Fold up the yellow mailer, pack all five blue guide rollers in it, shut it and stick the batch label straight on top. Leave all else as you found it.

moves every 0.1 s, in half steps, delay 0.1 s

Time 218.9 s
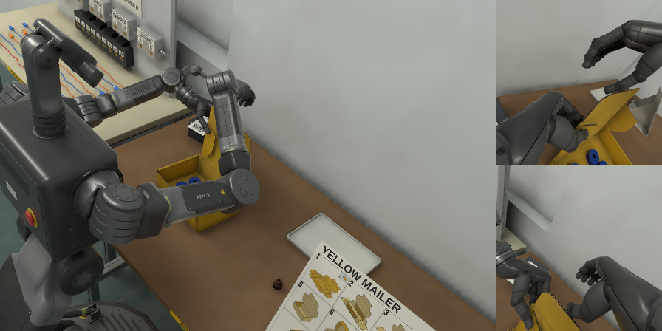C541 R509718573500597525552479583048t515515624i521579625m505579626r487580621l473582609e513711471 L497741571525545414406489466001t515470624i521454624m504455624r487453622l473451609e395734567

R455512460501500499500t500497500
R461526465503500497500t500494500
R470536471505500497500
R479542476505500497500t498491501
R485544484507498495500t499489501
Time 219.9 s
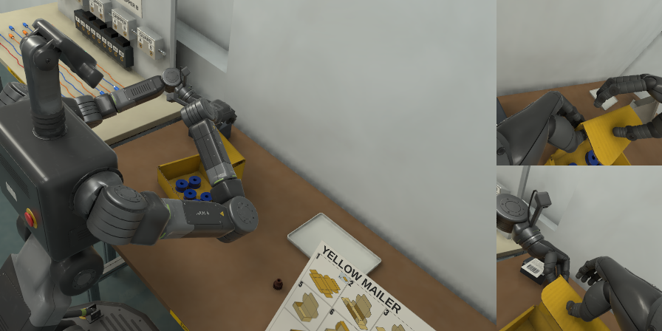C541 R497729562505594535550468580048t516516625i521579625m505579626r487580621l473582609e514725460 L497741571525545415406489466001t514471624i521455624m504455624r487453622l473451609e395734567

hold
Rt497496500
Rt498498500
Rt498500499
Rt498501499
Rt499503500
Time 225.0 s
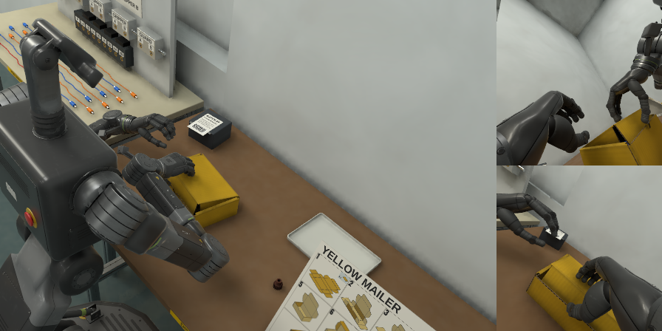C541 R471763538517593532563465569050t515514624i521579626m504579625r487580621l473581609e499748448 L459756571581535452463593504024t515473624i521434625m504434625r487433622l472431610e368761536

hold
hold
R501500496495502503500 L504500498
R502506489488504508500 L507502501
R503512481481504510500m500500501 L507500501
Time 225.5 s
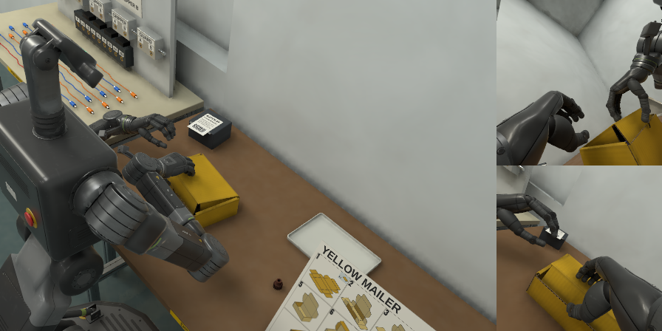C541 R471763537516594530564467570051t515514624i521580626m504580625r487580621l473582609e499748448 L459756571581535452463593504024t515473624i521434625m504433625r487433622l472431610e369760536

R506516478477506511500m500499501
R507516480478506510500 L503498497
R506518484481504507500m500497500
R504520490486502504500
R500522494
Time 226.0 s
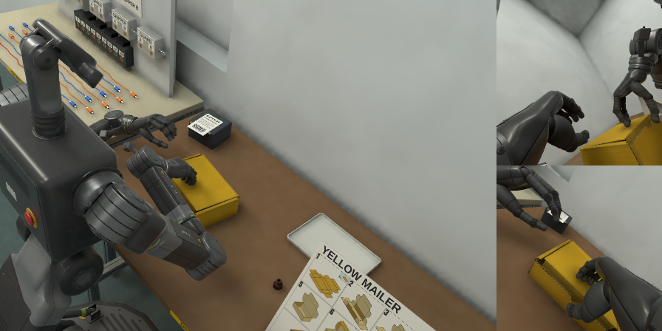C541 R472768532510599512568485571050t515514624i521580626m504580626r487580621l473582609e498749450 L460756571581535452463593504024t515473624i521434625m504433625r487433622l472431610e369760536

R494522495
R490524491m500498500
R485526490i500499500
R481526486i500497500
R479526484i500494500m501492501
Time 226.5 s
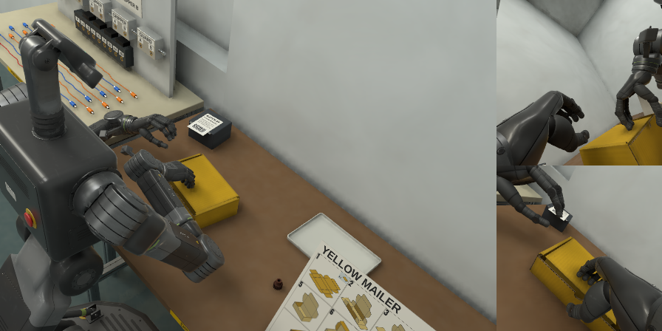C541 R471770531512598513569483570055t515514624i521584626m503585625r487580621l473582609e496750449 L460756571581535452463593504024t515473624i521434625m504433625r487433622l472431610e369760536

R476524484i500492500m501489501 L501500501
R481526486i500491500m501488501e496504496
Ri500490499m502486500
Rm502483500
R493526493i500491499m502481499
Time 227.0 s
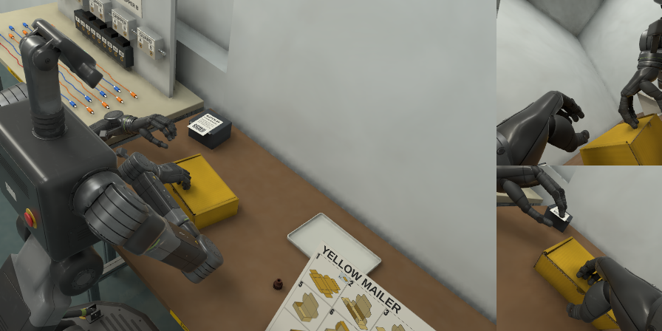C541 R468770529513598514569481570056t515514624i521582625m503588626r487580621l473582609e496750449 L460756571581535452463593504024t515473624i521434625m504433625r487433622l472431610e369760536

Ri500492499m502480499
Rm502478498
Rm503477498
Rm503475497 L504498501
Ri500495500m502474497
Ri500497500m501474496 L501500501
Ri500498501m500476496 L500500500
Ri500500501
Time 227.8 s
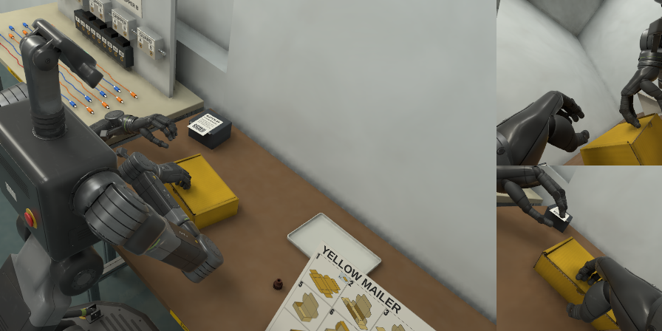C541 R468769530513598514569481570049t515514624i521575625m505582625r487580621l473582609e496750449 L460756571581535452463593504024t515473624i521434625m504433625r487433622l472431610e370760537

Ri501500501
Ri502499501m500493499 Le481492515
Rm500511503 Le468484527
Rm499516504 Le462480533
R500524500t500503500i501496500m499509503r500498500l500498500 L504502504500498503500t500501500i500499500m500499500r500499500l500499500e468482527
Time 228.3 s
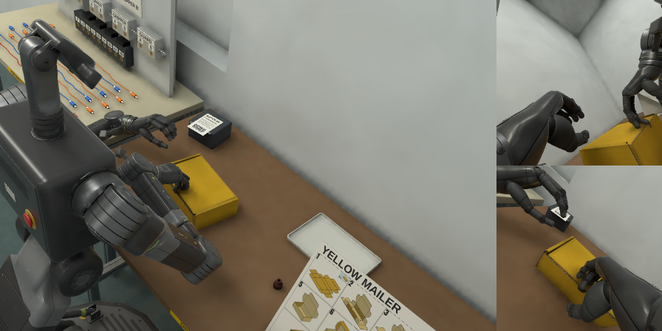C541 R467770529512598514569482570042t515514624i520581625m505562623r487580621l473582609e495750448 L460756571581535452463593504024t515473624i521434625m504433625r487433622l472431610e366759539

R504510501t500506500i501493500r500495500l500495500 L511506515502478507500e469496496
R510490504i501489500 L519510527502456513500
R524456494495496503500t500505500r500495500l500495500 L522512533504442517500
R540422482497496503500t500508499i500498500m500502501r500496500 L523510534504440517500
R565430472499494501500t501518496i500496499m500496499 L525510533504440517500
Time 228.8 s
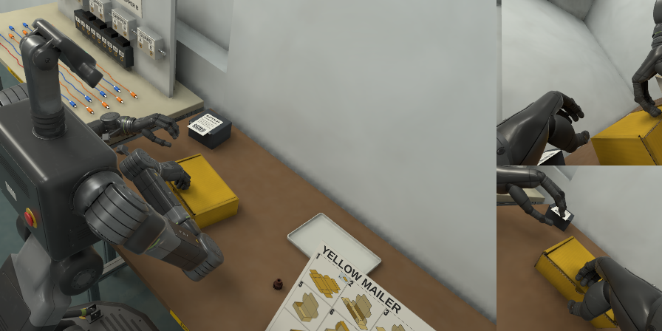C541 R469766529510599511568485572037t515520625i521573626m504570625r487575621l473576609e497749450 L463759577587542474455589494026t515474624i521433625m504432625r487432622l472430610e358758536

R586458472500492500500t500501500i500499500m500501500l500499500e559468451 L526510534504438517500
R589482475500492500500t499495501i500498500e557470439 L524510530505444515500e478496491
R584490478500494500500t499491502e547472438 L523508526505452512500e473482524
R575492481500494500500m500501500 L521506524503456511500e469460568
R577492483500494500500 L521504524503456511500e480444595
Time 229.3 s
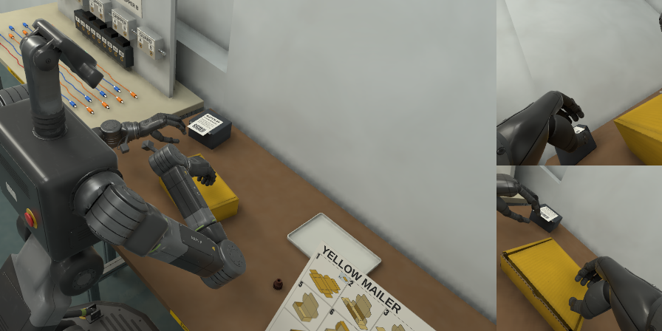C541 R488756523509599511564486576032t515524624i521571625m504571625r487572621l473574609e510742439 L469762587582554518451583473026t515474624i521433625m504432625r487432622l472430609e352758532

R575492481500494500500 L519504527505456510500e505454582
R581492478500494500500 L519512530504452514500e535484545
R593492473500494500500 L525514533504446517500e563516510
R588490476501494501500 L530514532504450517500
R553494486 L533518538502464513500
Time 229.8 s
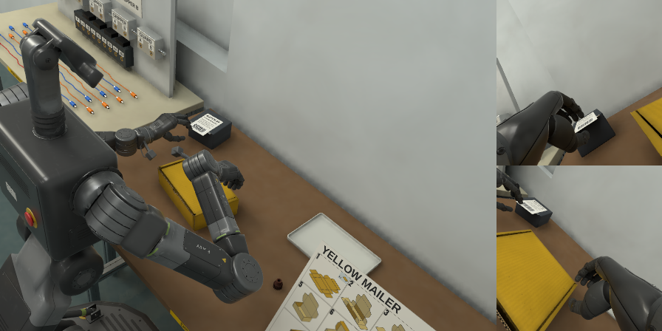C541 R510754518508599511559486579034t515523624i521571625m504571625r487572621l473574609e519734423 L473765596560562551457579456026t515474624i521433625m504432625r487432622l472430609e356752548

L534518541502480507500
L528514538500490503500
L522508533
L518502524
R499498499 L512498516
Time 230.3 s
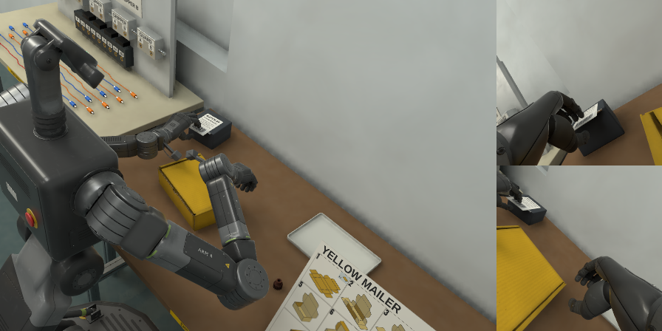C541 R516753517508599512558486580034t515523624i521571625m504571625r487572621l473574609e521732419 L481769606546565561461576449026t515474624i521433625m504432625r487432622l472430609e371755547

hold
L500498500
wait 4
R499500499
hold
hold
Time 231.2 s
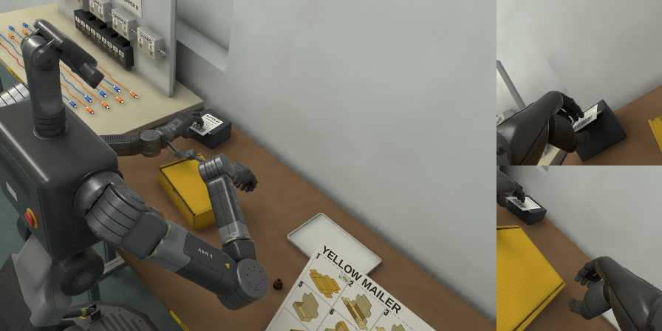C541 R516753517508599512558486580034t515523624i521571625m504571625r487572621l473574609e520732419 L482769608546565561461576449026t515474624i521433625m504432625r487432622l472430609e373755548

R500498500
hold
Lt500498500i500502500m500501500r500502500l500502500
Lt500495500i500505500m500505500r500505500l500505500
Li500505500r500505500l500506500
Lt500496500i500506500m500505500r500505500l500506500
Lt500496500i500506500m500505500r500506500l500506500
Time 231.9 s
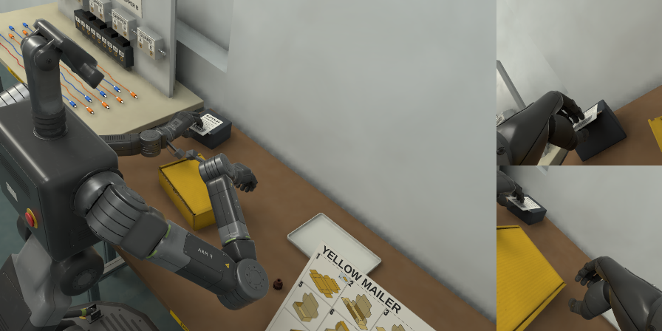C541 R517753517508599512558486580034t515523624i521571625m504571625r487572621l473574609e520732419 L482769608546565561461576449017t515469624i521438626m504437625r487437622l472436610e373755548

Lt500496500i500506500m500505500r500505500l500506500
Lt500496500i500506500m500505500r500506500l500506500
Lt500496500i500506500m500505500r500506500l500506500
Lt500495500i500501499m500505500r500506500l500505500
L499498499t500496500m499500500
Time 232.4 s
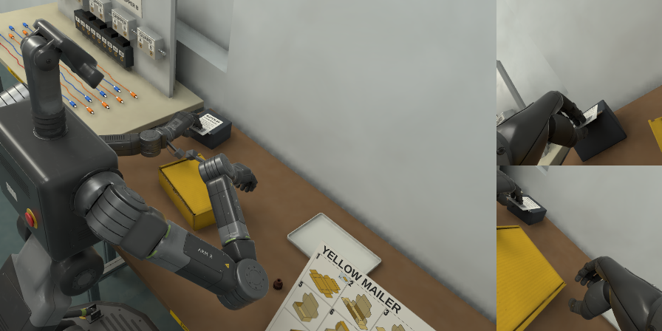C541 R516753517508599512558486580034t515523624i521571625m504571625r487572621l473574609e520732419 L482769608546564561461577449007t515466625i521444627m504443626r487446622l472445610e373755548

L500500497500498500500t500493498i500506498m500502499r500504500l500504500
L497498495t501492497i500507498m500503498r501502499
L492494488i500508498m500504498r501504498
L482482476r501505498
L472466462t500495498i499508498r500504498
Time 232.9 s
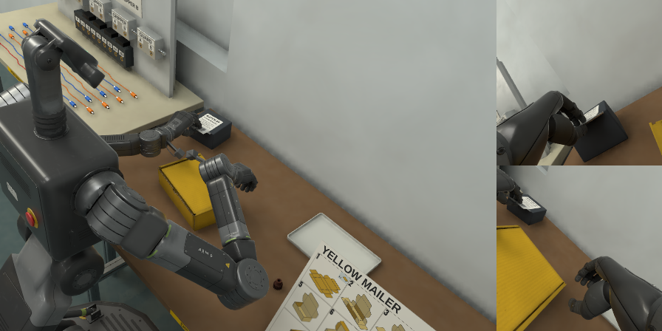C541 R517754517507599512558486580034t515523624i521571625m504571625r487572621l473574609e520732419 L482768607546564562462577449001t516461624i521446626m504445625r487448622l472449610e373755548

L466442451t500493498i499508498r500501499
L468426458499500501500t501491497r500501500
L477416472495500503500t501491497l500501500
L486410480492500506500t501490497i500506498m500502500
L500428455489506509500t501489496i500507497m500503499r500501499
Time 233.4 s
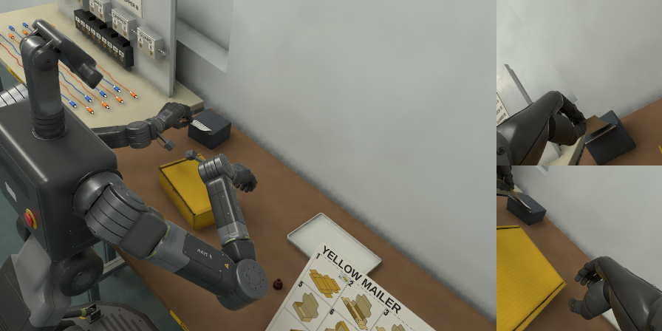C541 R516753517508599512558486580034t515523624i521571625m504571625r487572621l473574609e520732419 L475751597545566560460575447000t515460623i521449626m504446624r488451621l472450610e365752550

L515456417487514512500t501488496i499508497r500501499
L523472392485518514500t502487495i499509497m501505498
L525474388487518512500t502486494
L523482387491518508500i499510496e541516481
L522490385497520503500t502485494i499510496e535522470
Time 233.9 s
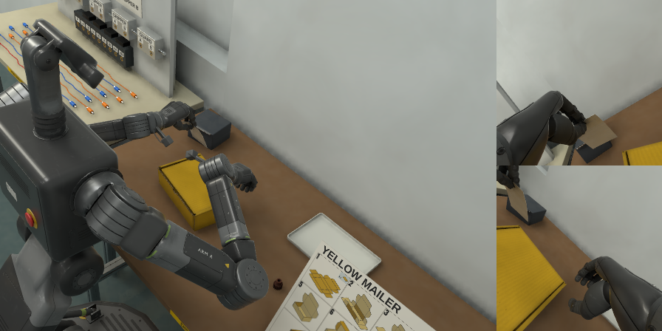C541 R516753517508599512558486580034t515523624i521571625m504571625r487572621l473574609e520732419 L480741574544577546447564444000t516459623i521449626m504447625r488452621l472451610e372751554

L520498387505520494500e519528458
L519506386512520484500
L519510386516518479500
L519512388516518479500
L514508421509514487500
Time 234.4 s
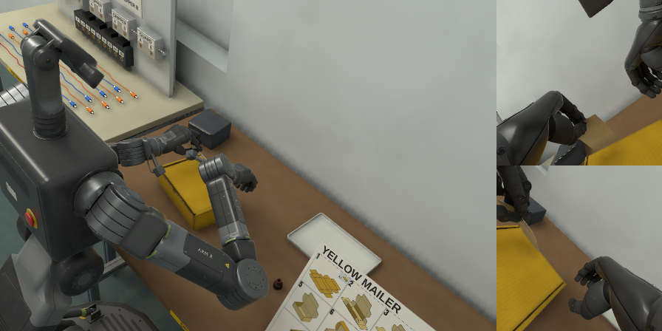C541 R516753517508599512558486580034t515523624i521571625m504571625r487572621l473574609e520732419 L486742544559568543445573460000t516459623i522449626m504447625r488452621l472451610e377758542

L505502467502506494500
hold
hold
hold
hold
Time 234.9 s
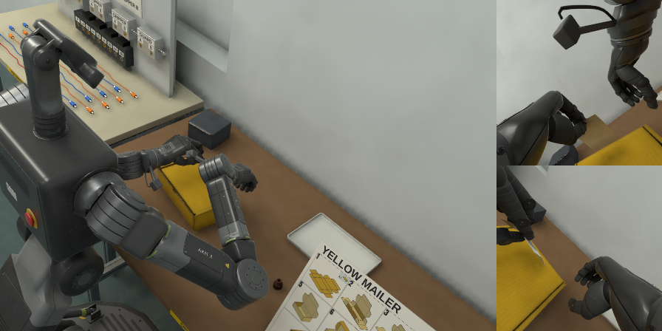C541 R517753517508599512558486580034t515523624i521571625m504571625r487572621l473574609e520732419 L488742537563564543447577464000t516459623i522449626m505447625r488452621l472451610e377760537

L500498503
L499498504
L499500504
hold
hold
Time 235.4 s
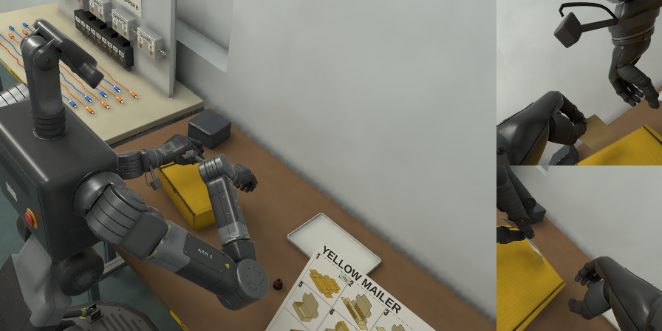C541 R517753517508599512558486580034t515523624i521571625m504571625r487572621l473574609e520732419 L488743537563564543447577464000t516459623i522449626m505447625r488452621l472451610e377760538

hold
Rt500502500i500499500r500498500l500498500 L497508500502498491500
Rt501506499i500497500m500499500 L497520500503496484500
Rt500502500i500498500m500498500 L497524500503496481500
Rt500504499i500497499 L497522500503496481500
Rt500498500i500501500 L497524500506496481500t502486495m500505498
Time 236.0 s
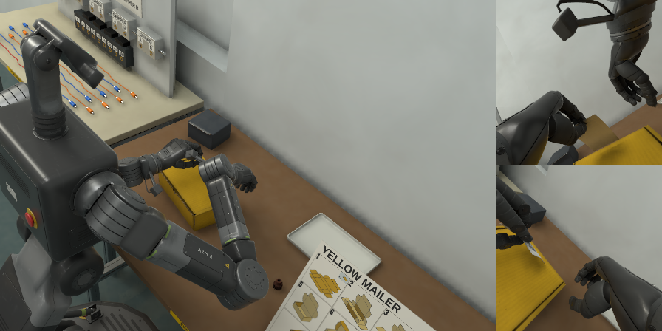C541 R517753517508599512558486580028t515526624i521569625m504571625r487570621l473573609e520732419 L488746537568558545454582465000t516459623i522449626m505447625r488452620l472451610e373761535

Ri500501500 L497526497510498482500
L493528493508500488500
R495500506 L487530491
R471504536496504502500 L481530488
R445508568493506505500 L478530489
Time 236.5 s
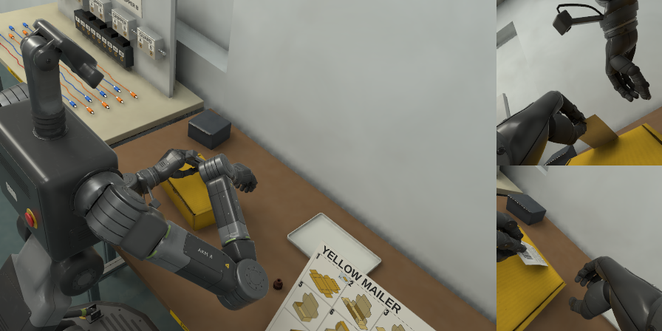C541 R516753517508599512558486580030t515525624i521569625m504570625r487570621l473572609e520732419 L487752536573547549465588469000t516459623i522449626m504448625r488452620l472451610e368762531

R429510589492508506500 L478532491
R430510591493508505500 L481536491
R430512588493508505500 L485534492
R439516577493508505500e462500597 L490530494
R460530548 L493524496
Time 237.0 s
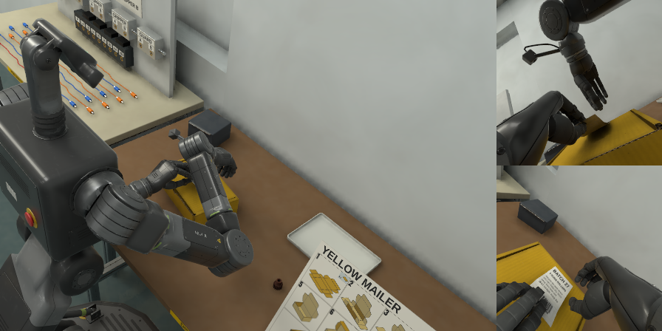C541 R499756537504600505564494577030t515525624i521569625m504570625r487570621l473572609e511737447 L482761533573547549465588469000t516459623i522449626m504448625r488452620l472451610e363762529

R488544516 L496518496
R500546497
R501534496
R501526499 L501500499
R501522501
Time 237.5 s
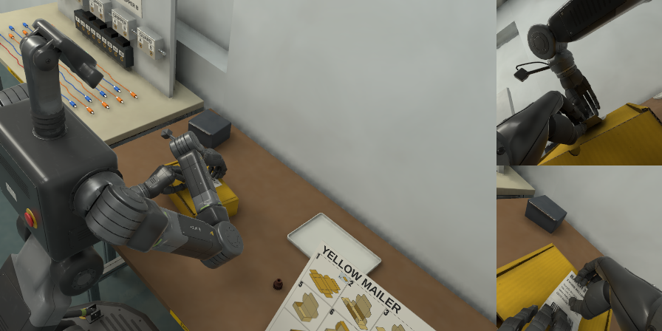C541 R494766543502600503566496575030t515525624i521569625m504570625r487570621l473572609e507740452 L481765533573547549465588469000t516459624i522449626m504448625r487450621l472451610e362762529

R501524499 Lt503485495i499509497r501504498
R501526499
Rt501506500i500497500m500499500
R500526497t501511498i500494499m500497499
Rt502517497i500492498m500496499
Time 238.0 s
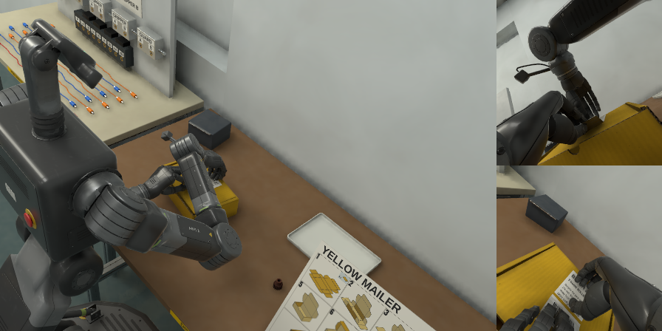C541 R494767543502600504566496575031t514523624i521569625m504569625r487570621l473572609e506740452 L481766533573547549464588469000t516461624i522451625m504449624r487448622l472451610e362762529

R503526497t502515497
Rt503512498i500498499 L503500503t503483493i498507497m500502498
hold
hold
hold
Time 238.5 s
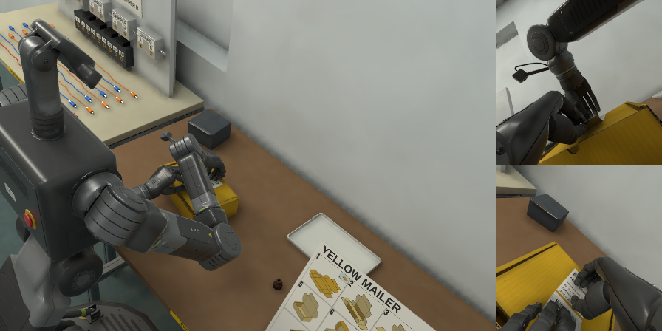C541 R493767543501600503565497576020t513529623i521562623m504566624r487570621l473572609e506740452 L481766533573547549464588469000t516461624i521450625m504448624r487448622l472451610e363762529

R506524500t503507500i500501501m500501501 Lt502486495i500506498m500502499
Rt502504500i500503501 Lt501494498i500503499m500501500r501502499
Rt502502501i500503501m500502501 Lt500501500i499500500m500499500r500499500
Rt502501501i500503501 Lt500501500i500498500l500499500
Rt502500501i500503501m500503501 Lt500501500i500496501m500498500r500498500l500497500
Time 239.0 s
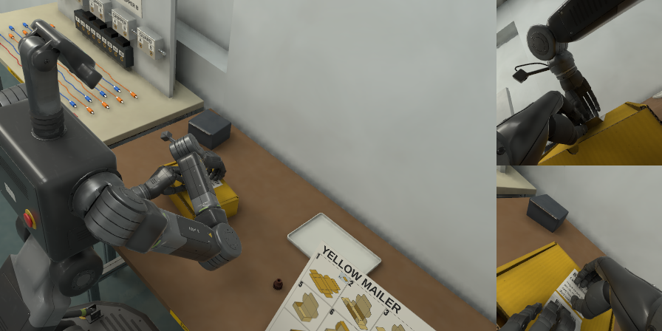C541 R494767543502600504565496576022t513528623i521565624m504566624r487570621l473572609e506740452 L481766533573547549465588469000t516463625i521450625m504448624r487448622l472451610e363762529

Rt502499501 L500498500t500501499i500496500m500497500r500497500l500496500
Lt500503499i500493500m500495500r500494500l500495500
Rt502498501i500503501 Lt500504499i500489500m500495501r500492500l500490500
Lt499504500m500496501r500494500l500491500
Lt499504500m500497501r500497500
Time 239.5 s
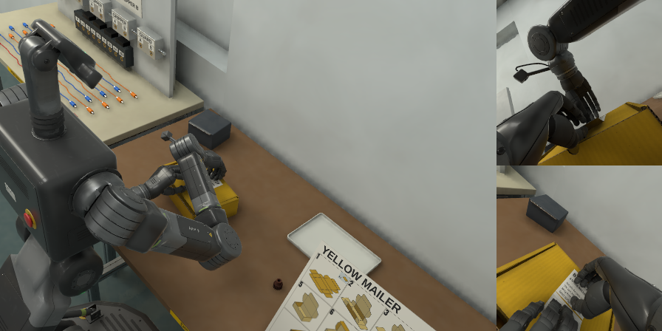C541 R494767543502600504565496575024t513527623i521566625m504567625r487570621l473572609e506740452 L481766533573547549465588469008t516466624i521443625m504442624r487440622l472442610e363762529

Ri500503500 Lt499504500
Rt502498501 L493498496t499504500
L487494491
L475492483t498503501
Rt502501500 L463492475
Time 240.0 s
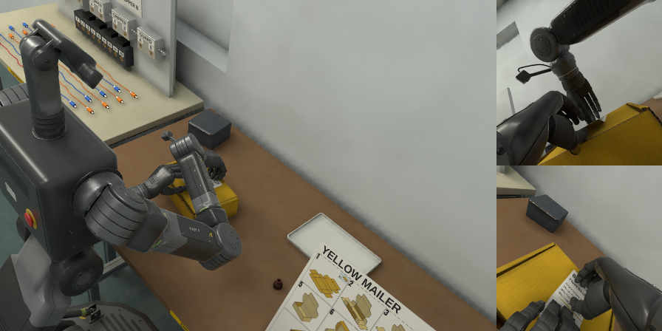C541 R494767543502600504565496575028t514524624i521568625m504567625r487570621l473572609e506740452 L480765532573547550465588469015t516469624i521440625m504440625r487439622l472438610e362762529

Rt501507500i500498500 L454492470
Rt501515498i500496500m500499500 L453488466t498499499
Rt500525496i500494499m500498499 L463490472t499498499
Rt501520496i500494499m500497499 Lt501497500
Rt501513498i500498500m500499500 Lt501497500
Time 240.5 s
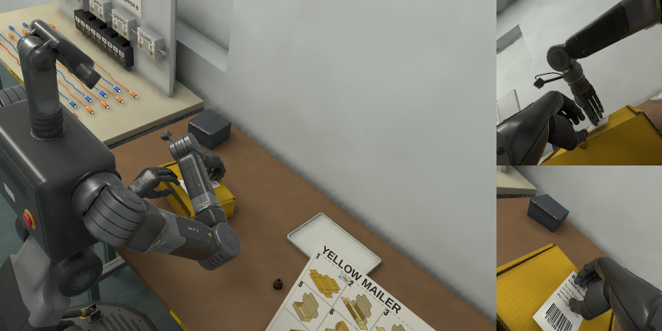C541 R493767543501600503565497576025t514525624i521563624m504566624r487570621l473572609e506740452 L470763525574546549465588469015t514470624i521440625m504440625r487439622l472438610e354761526

Rt501498501i500507501m500504501
hold
R501502501499500501500t500494502i500509501 L501500501
Rt500495502i500506501m500503501
Rt500495501
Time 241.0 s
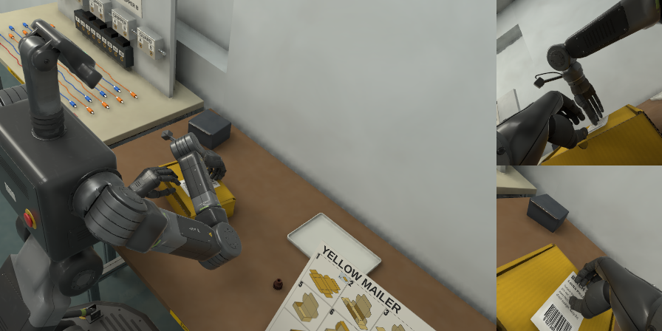C541 R493767543500600502565498576029t515525625i521569625m504569625r487570621l473572609e506740452 L471763526573547549465588469012t515467624i521440625m504440625r487439622l472438610e354761526

Rt500498500
hold
R501512496500500497500
R501500501500500500500i501500500
hold
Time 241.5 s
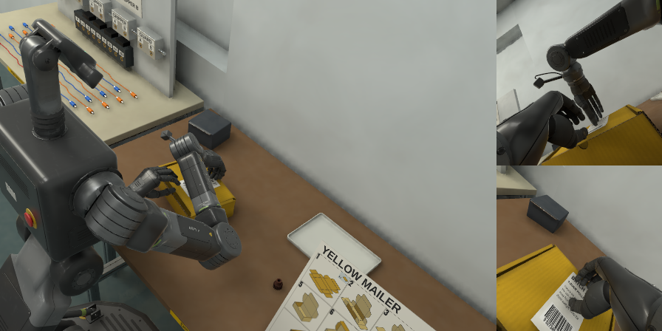C541 R493767543501600503565497576032t515524624i521572626m504570625r487570621l473572609e506740452 L471763526573547549465588469012t515467624i521440625m504440625r487439622l472438610e354761526

R501500501t500499500i500499500m500500501
Rt500501500i499498500m500499500
Rt500502500
hold
R501510496 L501498499
R504522493500500497500 L500498497
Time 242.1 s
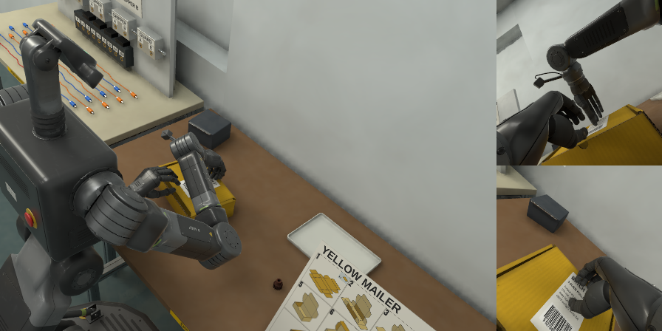C541 R493767544501600503565497576031t515524625i521570626m504570625r487570621l473572609e506740452 L471763526573547549465588469012t515467624i521440625m504440625r487439622l472438610e354761526

R505526491m500499500
R505528494
hold
R505526497496502499500t498499500
Ri501499500
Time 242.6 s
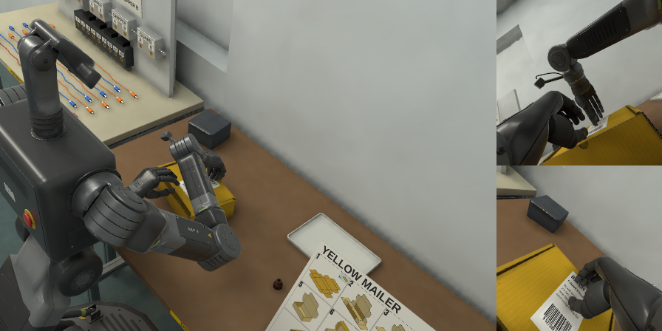C541 R493767543501600504565496576029t516525624i521569626m504569625r487570621l473572609e506741451 L470763525573547549465588469012t515467624i521440625m504440625r487439622l472438610e354761526

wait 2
Rt497500501m500501501
R504526496 L504500501
Ri500501500 L507500501
Rt496500500m500502500
hold
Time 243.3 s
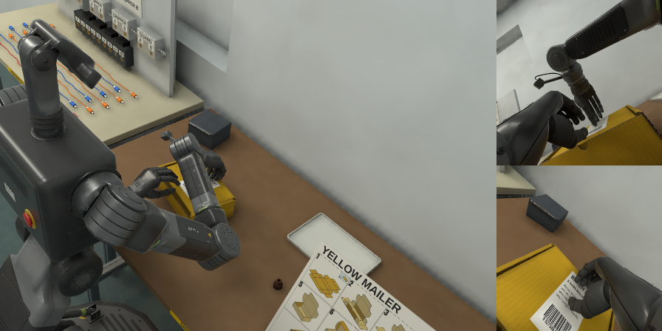C541 R494767543501600503566497575029t516525624i521569625m504569625r487570621l473572609e506741452 L471763525573547549465588469012t515467624i521440625m504440625r487439622l472438610e354761526

hold
Rt496500501
R504524496t495497501i500503500m500503501r500502500l500501500 L495492509t500504500i500496500m500495500r500496500l500495500
R504516496m500504501 L474468536t500509500i500491500m500491500r500491500l501492500
R504506496 L455450562500500503500l500492500
R502492494t495495500l500501500 L454448585496502507500m500495500
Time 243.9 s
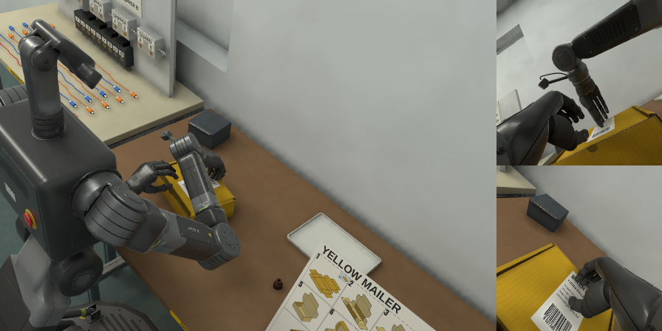C541 R493767543501600503566497575030t516525624i521571625m504571625r487572621l473573609e506741452 L467759530573547549465588469024t515473624i521434625m504434625r487433622l473432610e351760528

R495482490t495494500 L459456594492502512500e448438580
R484476485t500498500i500499500 L463462598491500513500e454428585
R475484483t503501500m500499500 L463464598492500512500
R475502483m500498499 L463464599492500512500
R482518487 L468466587492500512500
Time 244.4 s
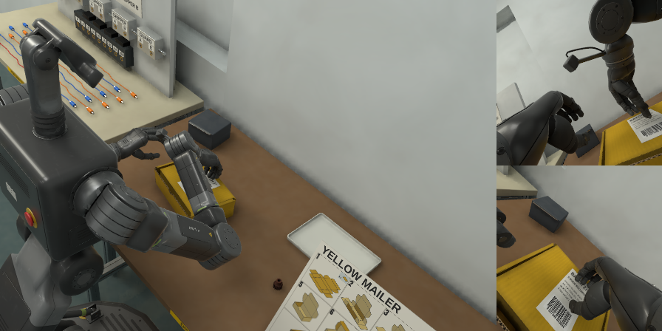C541 R490764540502600502566497575036t513521625i521571625m504573626r487572621l473574609e506741452 L455749555569557544456582463030t515476624i521431625m504431625r487430622l473429610e337743547

R491526492t501501500 L483478549
R497526495 L497492516
R498524496
R497526495t501500500 L501500499
R494528492
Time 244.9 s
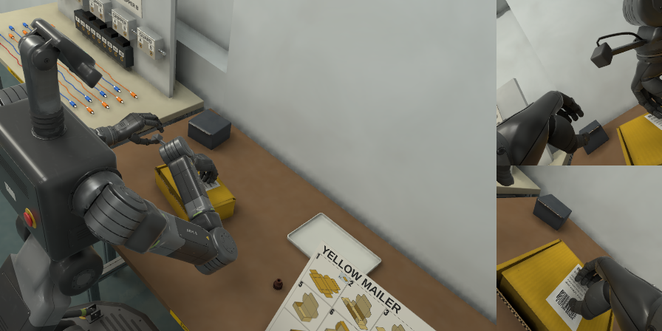C541 R487767538502600503566496575032t514524624i521571625m504571625r487572621l473574609e504743450 L452745563566561543452579461030t515476624i521431625m504431625r487430622l473429610e332730556

R488528489
R484528485t503496501e497510489
R479528484e497510489
R478526483t504491502i500494500m500500501
R481526486t504489503i500493500
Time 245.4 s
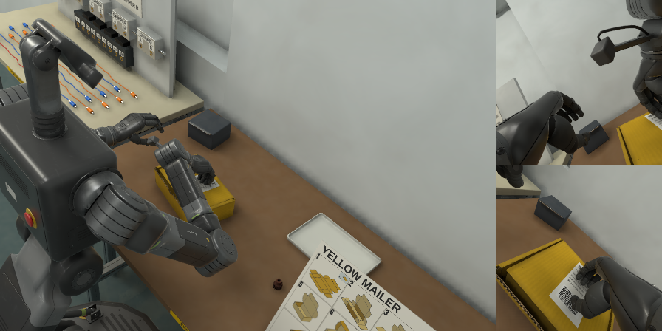C541 R485767537503600505566494575029t513529623i521576626m504571625r487572621l473574609e504744449 L452745564566561543452579461030t515476624i521431625m504431625r487430622l473429610e332730556

R488522489t505488503i500492500
R493514493t504487502i500492499
R497504497t504485502i500493499
R501488499t503486502i500496499
R506466500t501490501i500502500m500499500
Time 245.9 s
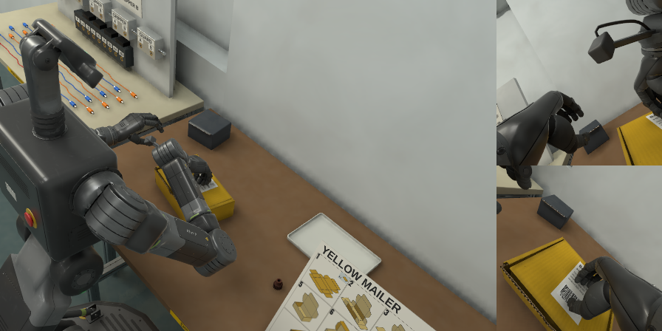C541 R483767535502600502566497575035t518519625i521567625m504572626r487572621l473574609e503744450 L451745564566561543452579461030t515476624i521431625m504431625r487430622l473429610e332730556

R516448491503500500500t498501500i500504501
R543446458507500495500t497507499
R566450425511500491500t497508499i500502500e552480420
R578454409512500489500e556474398
R578452409511500491500e547470390
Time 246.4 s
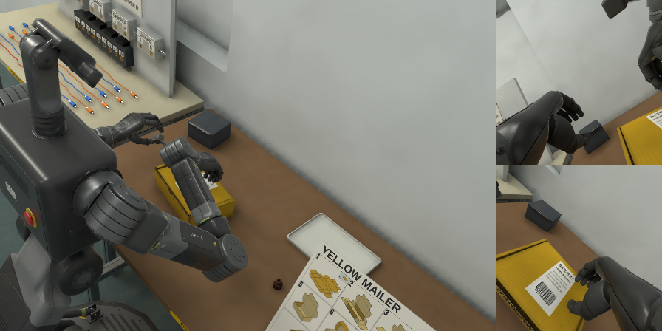C541 R493755526506599508566490575035t515521625i521571626m504571626r487572621l473574609e510741443 L452745564566561543452579461030t515476624i521431625m504431625r487430622l473429610e332730556

R577452410509500490500e539464384
R566458422509500490500t500501500
R540476452
hold
R501500501
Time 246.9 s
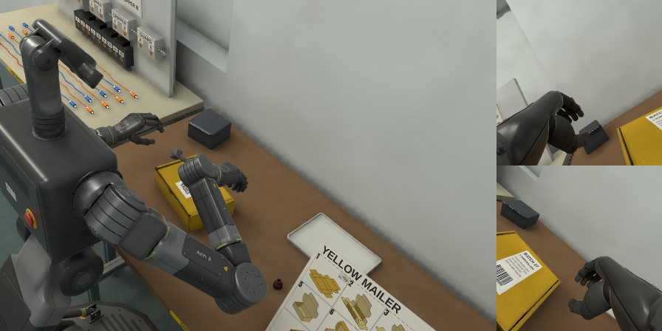C541 R509746508513598516564479574034t515522625i521571625m504571626r487572621l473574609e520733417 L452745563566561543452579461030t515476624i521431625m504431625r487430622l473429610e332730556

hold
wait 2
R503500500
hold
R503500500
hold
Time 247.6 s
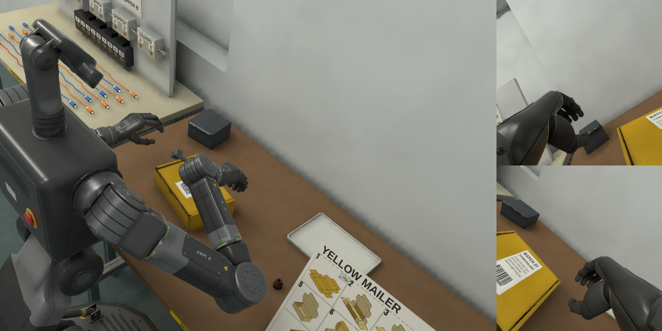C541 R509746509513598515564480574034t515522625i521571625m504571626r487572621l473574609e520732417 L452745564566561543452579461030t515476624i521431625m504431625r487430622l473429610e332730556

hold
hold
hold
hold
hold
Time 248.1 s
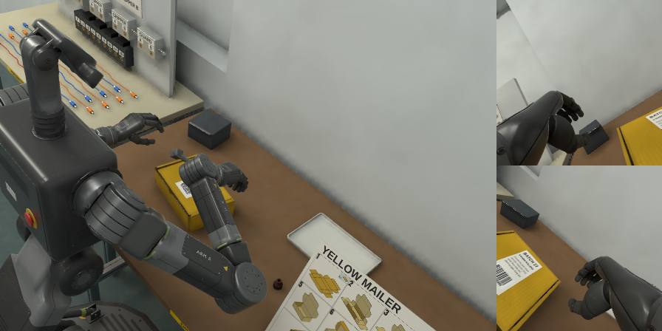C541 R510746509513598515565480574034t515522625i521571625m504571626r487572621l473574609e520732417 L452745564566561543452579461030t515476624i521431625m504431625r487430622l473429610e332730556

hold
